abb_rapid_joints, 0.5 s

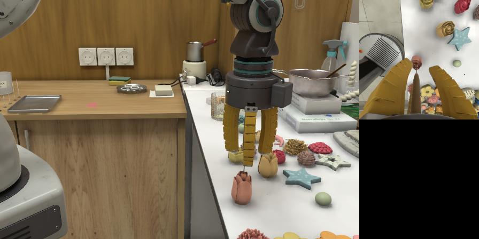R joints 29 38 102 39 90, 442 -215 98, 2 -1 -100, 87 -49 2, 45. Torso joints 429. Camera -61 -494 360, 71 62 -33, 66 -75 1
MoveAbsJ [29.4,38.0,101.6,39.0,90.2], vmax, fine, tool0;
g_MoveTo 44.6;
Set_torso [429.5];

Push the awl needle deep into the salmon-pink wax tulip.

MoveAbsJ [29.4,37.9,102.0,39.3,90.2], vmax, fine, tool0;
g_MoveTo 43.6;
Set_torso [430.6];
